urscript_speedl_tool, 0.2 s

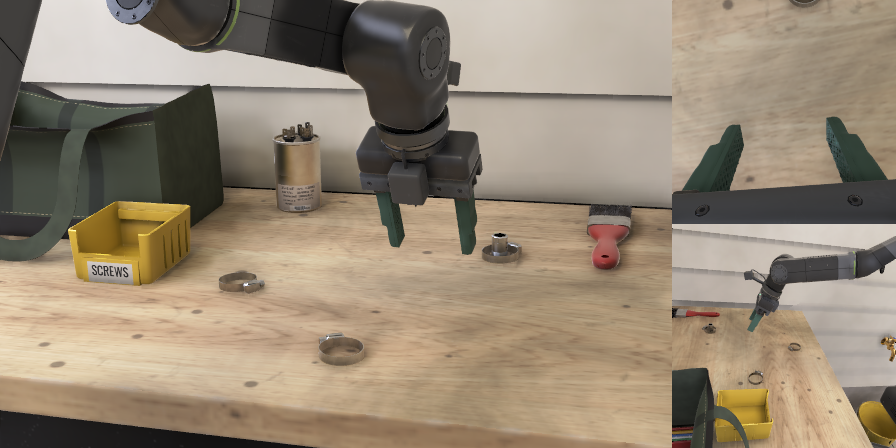R 89 332 1021, 16 92 37, 92 0 -39, 66. Camera 403, -1 30 96, 100 3 0

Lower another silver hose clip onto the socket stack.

speedl(in_tool([-0.228, -0.061, -0.090, 0.34, -0.05, -0.86]), a=5)
rq_move(102)
